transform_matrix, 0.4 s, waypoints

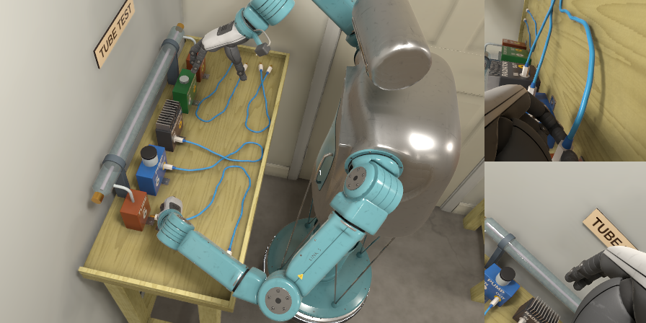R 443 32 417, 0 0 -100, 100 0 0, 96, tips 15 -12 123, 21 106 124, 4 106 125. L 557 252 29, 54 0 -84, 0 100 0, 3, tips 18 -34 106, 18 -58 107, 7 -45 62. Base. Camera 267 761 1108, 8 -57 -81, -98 -21 5
right matrix: 0.000 1.000 0.000 0.443 1.000 0.000 0.000 0.032 0.000 0.000 -1.000 0.417; gripper: 0.096; thumb: 0.015 -0.012 0.123; index: 0.021 0.106 0.124; middle: 0.004 0.106 0.125
left matrix: -0.845 -0.002 0.535 0.557 -0.002 1.000 0.001 0.252 -0.535 0.000 -0.845 0.029; gripper: 0.003; thumb: 0.018 -0.034 0.106; index: 0.018 -0.058 0.107; middle: 0.007 -0.045 0.062
base: 0.000 0.000 0.000

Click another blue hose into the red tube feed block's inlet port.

left matrix: -0.840 0.016 0.542 0.569 0.014 1.000 -0.007 0.251 -0.542 0.001 -0.840 0.028; gripper: 0.000; thumb: 0.018 -0.038 0.104; index: 0.019 -0.052 0.104; middle: 0.007 -0.045 0.063
